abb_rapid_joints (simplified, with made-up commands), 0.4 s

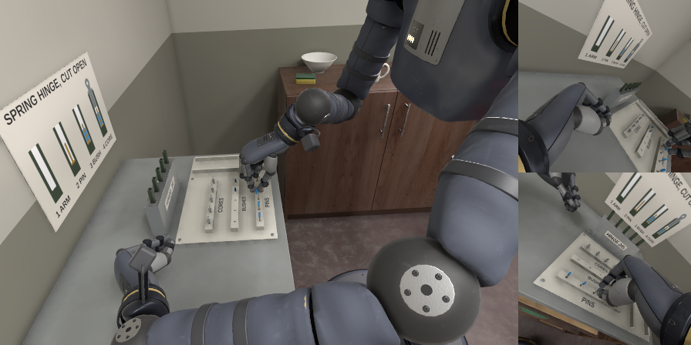R joints 11 14 -53 120 -17 -91 53, 417 -30 48, 9 0 -100, 100 -3 9, 0, tips 15 38 124, 16 54 126, 6 44 72, -10 40 64, -21 39 58. L joints 44 30 -51 45 135 -63 -26, 592 139 67, -37 -86 -34, -92 40 0, 0, tips 14 -39 123, 21 -48 125, 4 -49 125, -12 -51 122, -28 -53 110. Torso joints 790. Base. Camera 436 547 499, -4 -81 -58, -100 7 -3
T_ROB_R: MoveAbsJ [11.2,14.2,-52.7,120.1,-17.0,-90.8,53.3], v10, fine, tool0;
T_ROB_R: g_MoveTo 0.0;
T_ROB_R: Set_thumb [15.1,37.8,124.4];
T_ROB_R: Set_index [16.2,53.8,126.0];
T_ROB_R: Set_middle [5.9,43.8,72.4];
T_ROB_R: Set_ring [-9.7,40.2,64.1];
T_ROB_R: Set_little [-21.0,39.2,58.1];
T_ROB_L: MoveAbsJ [43.7,29.9,-50.9,45.3,135.3,-63.4,-26.3], v10, fine, tool0;
T_ROB_L: g_MoveTo 0.0;
T_ROB_L: Set_thumb [13.7,-39.2,123.0];
T_ROB_L: Set_index [21.4,-48.1,124.8];
T_ROB_L: Set_middle [3.8,-49.0,124.5];
T_ROB_L: Set_ring [-12.3,-50.9,121.8];
T_ROB_L: Set_little [-27.6,-53.1,109.6];
Set_torso [790.4];
Set_base [0.0,0.0,0.0];

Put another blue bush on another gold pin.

T_ROB_R: MoveAbsJ [10.7,14.3,-53.0,120.2,-17.5,-90.8,53.5], v20, fine, tool0;
T_ROB_R: Set_thumb [14.8,40.2,123.8];
T_ROB_R: Set_index [16.9,51.3,125.7];
T_ROB_R: Set_middle [5.9,43.7,72.9];
T_ROB_R: Set_ring [-9.7,40.2,64.2];
T_ROB_R: Set_little [-20.7,39.2,58.1];
T_ROB_L: MoveAbsJ [43.7,29.9,-50.9,45.4,135.3,-63.4,-26.3], v10, fine, tool0;
T_ROB_L: Set_thumb [14.3,-42.2,122.8];
T_ROB_L: Set_index [22.3,-50.6,124.8];
T_ROB_L: Set_middle [3.9,-49.3,123.9];
T_ROB_L: Set_ring [-12.3,-51.2,121.7];
T_ROB_L: Set_little [-27.5,-53.5,109.6];
Set_base [0.2,0.0,0.0];
